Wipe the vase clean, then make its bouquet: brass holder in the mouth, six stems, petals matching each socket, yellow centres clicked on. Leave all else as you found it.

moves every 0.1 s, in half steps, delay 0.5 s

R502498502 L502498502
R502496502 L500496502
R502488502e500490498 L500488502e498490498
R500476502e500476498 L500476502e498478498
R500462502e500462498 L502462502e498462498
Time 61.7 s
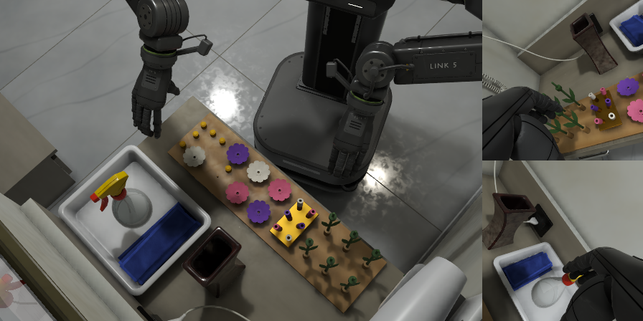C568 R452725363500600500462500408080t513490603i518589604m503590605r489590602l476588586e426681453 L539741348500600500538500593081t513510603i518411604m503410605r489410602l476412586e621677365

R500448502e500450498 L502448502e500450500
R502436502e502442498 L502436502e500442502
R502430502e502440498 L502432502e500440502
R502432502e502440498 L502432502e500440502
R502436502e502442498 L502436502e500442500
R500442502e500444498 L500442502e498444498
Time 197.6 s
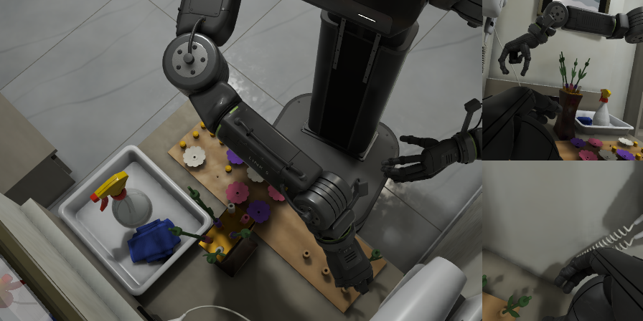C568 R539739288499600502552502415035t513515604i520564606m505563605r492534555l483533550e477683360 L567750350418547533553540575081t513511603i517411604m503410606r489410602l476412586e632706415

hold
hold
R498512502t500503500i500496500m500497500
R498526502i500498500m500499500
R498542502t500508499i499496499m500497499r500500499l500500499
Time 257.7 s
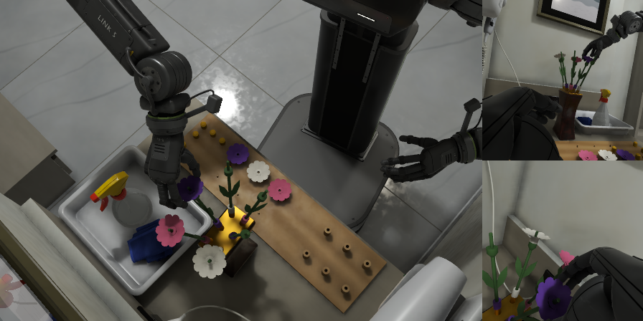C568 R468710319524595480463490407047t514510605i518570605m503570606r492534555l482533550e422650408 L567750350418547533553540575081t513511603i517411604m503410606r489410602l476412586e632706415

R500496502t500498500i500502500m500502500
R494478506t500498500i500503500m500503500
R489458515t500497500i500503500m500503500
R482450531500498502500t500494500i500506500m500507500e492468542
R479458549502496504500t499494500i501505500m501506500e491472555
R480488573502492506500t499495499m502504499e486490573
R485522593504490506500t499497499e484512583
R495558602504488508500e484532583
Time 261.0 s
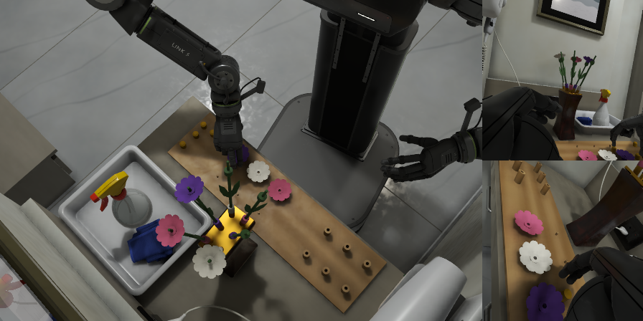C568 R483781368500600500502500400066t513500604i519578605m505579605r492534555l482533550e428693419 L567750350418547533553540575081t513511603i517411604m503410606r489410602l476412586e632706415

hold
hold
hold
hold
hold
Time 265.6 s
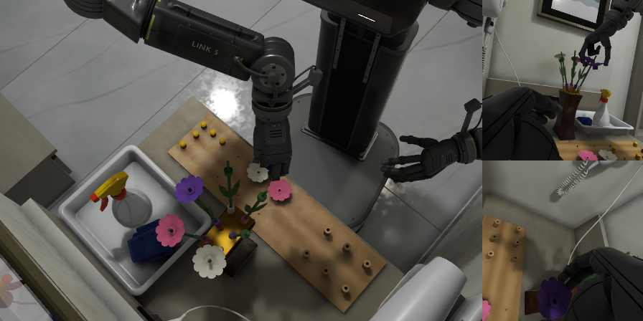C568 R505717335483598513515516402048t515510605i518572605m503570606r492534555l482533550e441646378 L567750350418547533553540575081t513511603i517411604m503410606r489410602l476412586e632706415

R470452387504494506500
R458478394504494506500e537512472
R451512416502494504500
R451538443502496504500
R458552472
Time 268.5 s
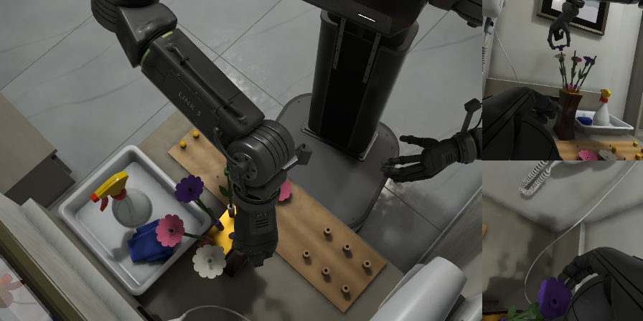C568 R495704297469593518522526406047t515511605i518572605m503570606r492534555l482533550e455641367 L567750350418547533553540575081t513511603i517411604m503410606r489410602l476412586e632706415

hold
hold
hold
hold
R498500504
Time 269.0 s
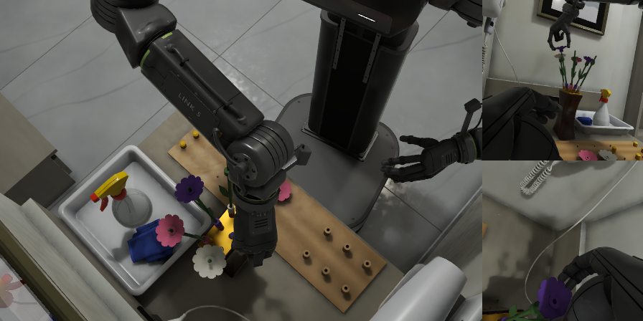C568 R495705297469593518522526406047t515511605i518572605m503570606r492534555l482533550e455642367 L567750350418547533553540575081t513511603i517411604m503410606r489410602l476412586e632706415

R498506504
R496510506
R496512506
R496512506
R496512506
R494514506
R494514506
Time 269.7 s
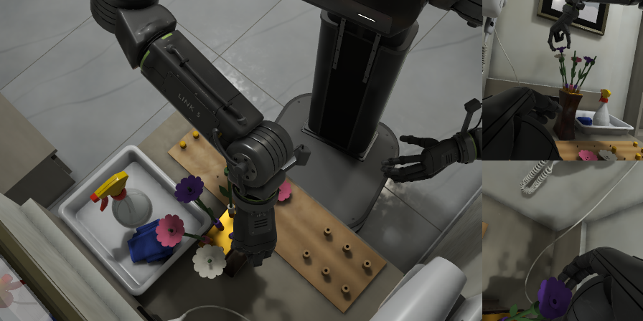C568 R494706297469593518522526406047t515511605i518572605m503570606r492534555l482533550e455642367 L567750350418547533553540575081t513511603i517411604m503410606r489410602l476412586e632706415

R496510506
hold
hold
hold
hold
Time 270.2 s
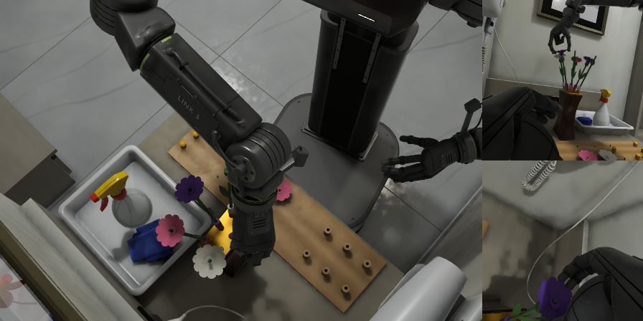C568 R494709298469593518522526406047t515511605i518572605m503570606r492534555l482533550e454644368 L567750350418547533553540575081t513511603i517411604m503410606r489410602l476412586e632706415

Rt500502500
Rt500501500i500499500
Rt500499500i500501500m500501500
R500496502i500502500m500502500
R504480500t500498500i500502500m500503500e506484500
R512462499t500497500i500503500m500503500
R529448510498502498500t500493500i500506500m500506500
R546446532498504496500t499493500i501505500m501506500
R560460565496508494500t499494499i501502500m502504499
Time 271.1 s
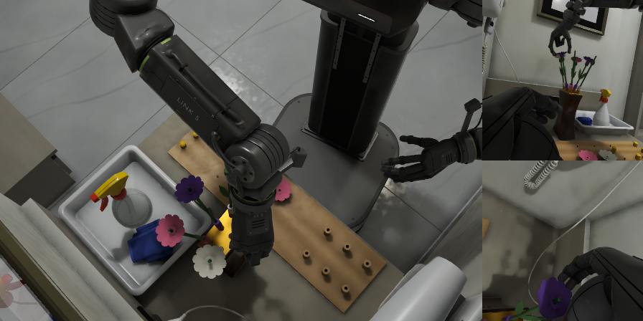C568 R493710298469593518522526406049t515510605i518572605m503571606r492534555l482533550e454644368 L567750350418547533553540575081t513511603i517411604m503410606r489410602l476412586e632706415

R567482595494510492500i501500500e493466516
R562512615492512492500t499498500i501500500
R551540623491514490500t499499500
R535566622491516488500
R518584617493516488500
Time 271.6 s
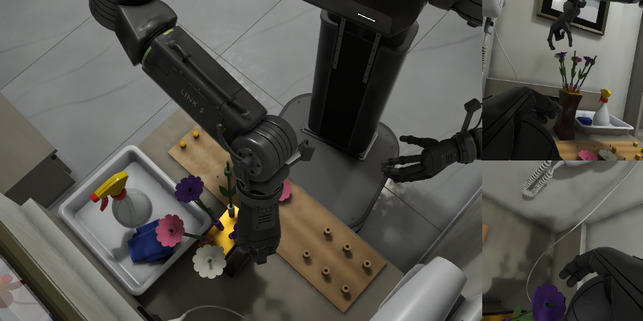C568 R498702300471594518521524405062t514503605i519579605m503578606r492534555l482533550e455639368 L567750350418547533553540575081t513511603i517411604m503410606r489410602l476412586e632706415

R504600608491516486500
R493608598491516486500e472562505
R485616591491516486500e478556503
R478620583491518486500e482564503
R472624576491518488500e474586509
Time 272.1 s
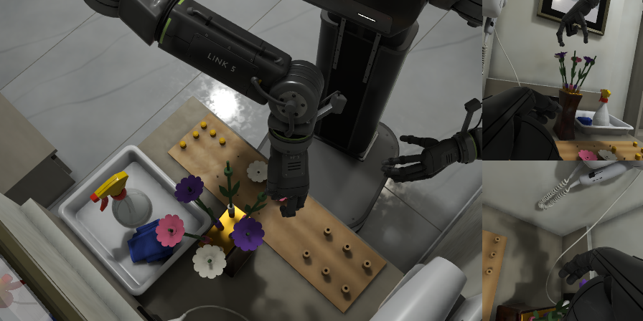C568 R509706319476596514514518403065t513500605i520578605m505579605r492534555l482533550e452637371 L567750350418547533553540575081t513511603i517411604m503410606r489410602l476412586e632706415

R468626570489516489500e469608522
R463628562489516489500e460624538
R461630558489516489500e461626550
R459632552491514488500
R458632546491514490500e464626580
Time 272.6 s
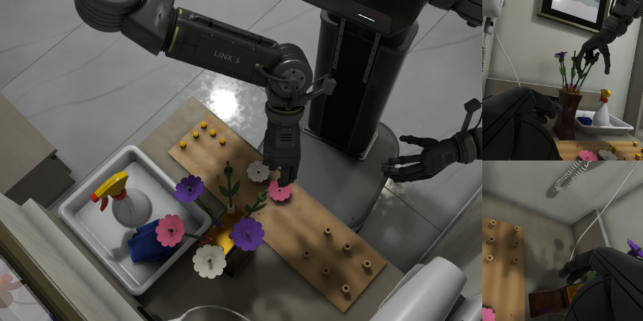C568 R508730340487599509503510401065t513500605i520579605m505579605r492534555l482533550e446651372 L567750350418547533553540575081t513511603i517411604m503410606r489410602l476412586e632706415

R462632538492512492500e469632600
R466628532494510494500e480632609
R475610523496506496500e491610599
R483586515496504498500e502582574
R490552507e504548546
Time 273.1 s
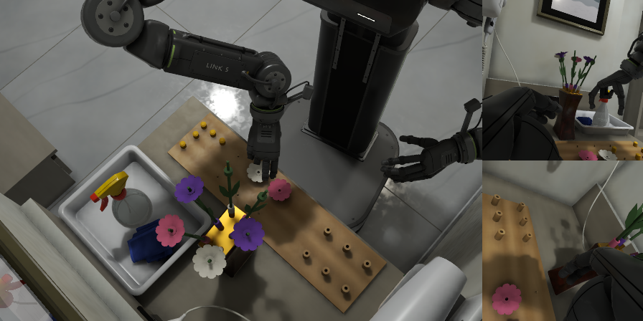C568 R502754350495600504493504400065t513500605i520579605m505579605r492534555l482533550e440671379 L567750350418547533553540575081t513511603i517411604m503410606r489410602l476412586e632706415

R496526502
hold
hold
hold
hold
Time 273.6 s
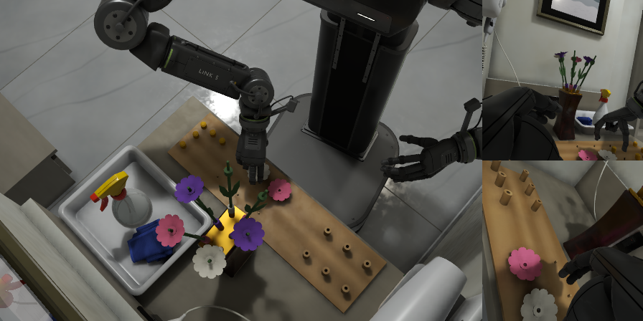C568 R496779356500600501487501401065t513500605i520579605m505579605r492534555l482533550e437697399 L567750350418547533553540575081t513511603i517411604m503410606r489410602l476412586e632706415

hold
R502498500
R502498498
hold
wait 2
R500512500
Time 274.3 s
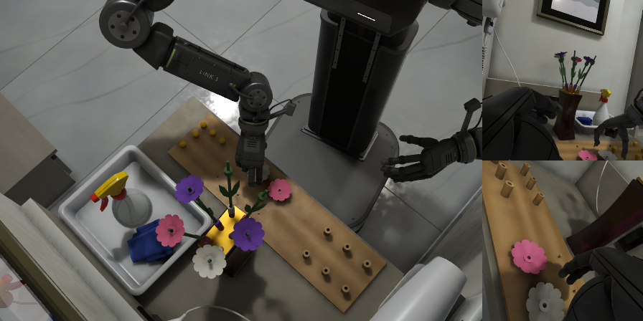C568 R496781356499600500487500401065t513500605i520579605m505579605r492534555l482533550e438698400 L567750350418547533553540575081t513511603i517411604m503410606r489410602l476412586e632706415

R500524502
R502530502
R500530502
R500520500
hold
hold
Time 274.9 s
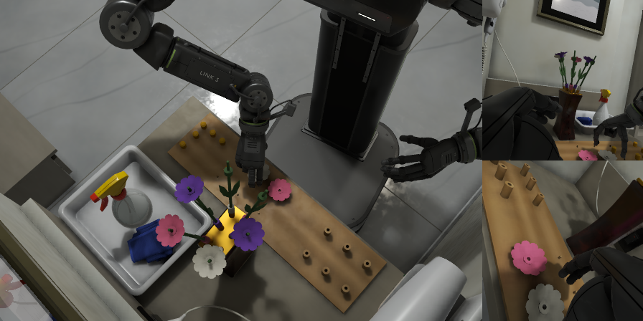C568 R496782355500600500487500401065t513500605i520579605m505579605r492534555l482533550e438699400 L567750350418547533553540575081t513511603i517411604m503410606r489410602l476412586e632706415

hold
hold
Rt501508501i498496501m498496500
hold
Rt501507500i499496500
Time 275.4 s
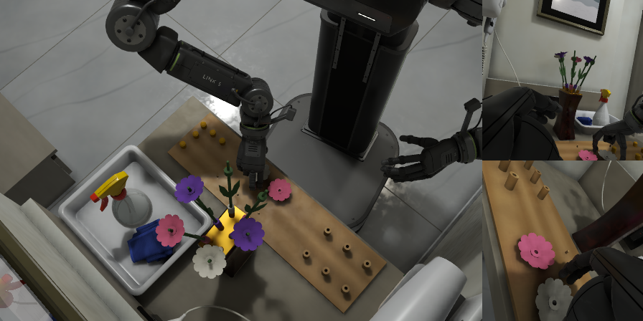C568 R496786356500600500487500401065t513500605i520579605m505579605r492534555l482533550e440701400 L567750350418547533553540575081t513511603i517411604m503410606r489410602l476412586e632706415

Rt500504500i500496500m500497500
Rt500503500i500496500m500497500
Rt500503500i500496500m500497500
Rt501503500i500496500m500497500
Rt501504500
Rm500497500
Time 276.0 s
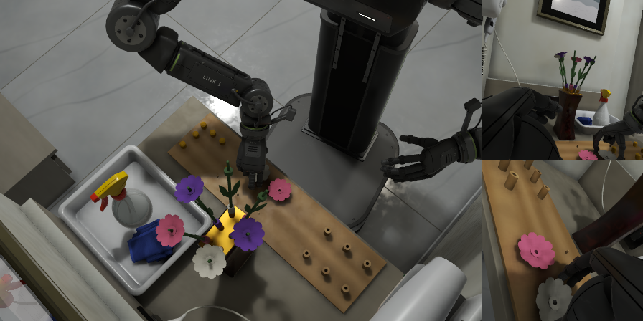C568 R496786355500600500487500401053t514508605i518574606m503574605r492534555l482533550e440701400 L567750350418547533553540575081t513511603i517411604m503410606r489410602l476412586e632706415

hold
Rt499504499
hold
hold
hold
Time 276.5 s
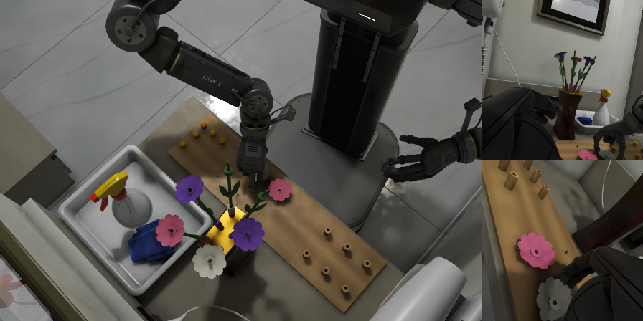C568 R496786355500600500487500401049t514509605i518571606m503571605r492534555l482533550e440701400 L567750350418547533553540575081t513511603i517411604m503410606r489410602l476412586e632706415

R500476500
R502452496498496500500e484474493
R505418488496490502500e475454485
R507396482492484504500e471440480
R511378473490478505500e469428478
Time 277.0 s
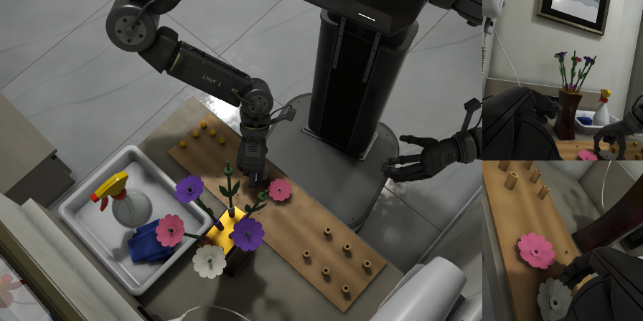C568 R496786355500600500487500401048t514510605i518571606m503571605r492534555l482533550e440701400 L567750350418547533553540575081t513511603i517411604m503410606r489410602l476412586e632706415

R510370471488472507500e469420480
R508366470486468509500e469412482
R506366470484466509500e471408486
R504366468484464509500e473402489
R502366468484462509500e474396497
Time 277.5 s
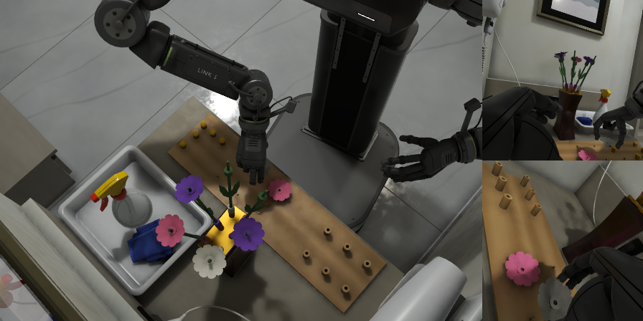C568 R497771353498600496494496400048t514510605i518571606m503571605r492534555l482533550e435692398 L567750350418547533553540575081t513511603i517411604m503410606r489410602l476412586e632706415

R500364470484460509500e476388505
R496364470482460509500e479380513
R492366470482462509500
R488366471484464509500
R480366471484466509500
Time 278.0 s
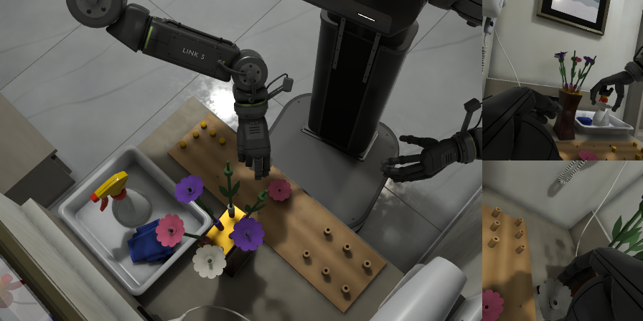C568 R498744345494599485518487402048t514510604i518571606m503571605r492534555l482533550e429674395 L567750350418547533553540575081t513511603i517411604m503410606r489410602l476412586e632706415

R472370471486468507500e495378558
R463382476488472507500
R455400478490476505500
R451434485492482502500
R455468488494488502500
